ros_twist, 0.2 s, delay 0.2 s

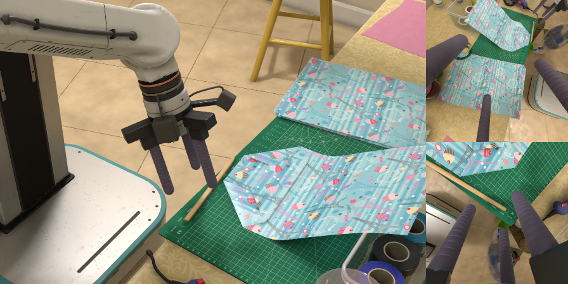R 547 -186 71, 33 1 -94, 94 -7 33, 66. L 652 307 270, 24 -78 -57, -86 -44 24, 116. Camera 955 -825 771, -39 67 -64, 85 53 4

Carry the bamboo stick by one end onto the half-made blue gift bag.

right_twist: {linear: {x: -0.010, y: -0.007, z: -0.033}, angular: {x: 0.00, y: 0.09, z: 0.00}}
right_gripper: {position: 0.062}
left_twist: {linear: {x: 0.000, y: 0.001, z: 0.000}, angular: {x: 0.00, y: 0.00, z: 0.00}}
left_gripper: {position: 0.116}
